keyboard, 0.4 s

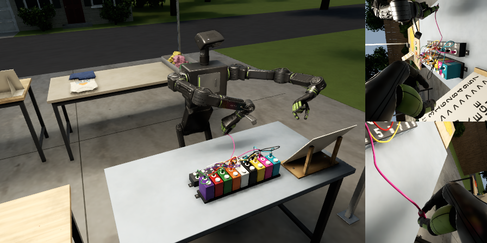R 240 824 1310, -17 92 34, -90 -1 -45, 1, tips 15 36 125, 16 58 126, 6 45 64, -10 43 57, -22 42 52. L 629 662 1190, -6 70 -71, 100 0 -9, 13, tips 15 -27 124, 15 -67 125, 6 -44 74, -10 -40 66, -21 -39 59. Base. Camera 935, -2 49 87, 100 4 0

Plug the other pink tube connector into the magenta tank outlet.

R> d13 r57 s24 k12 q8 l7 x1
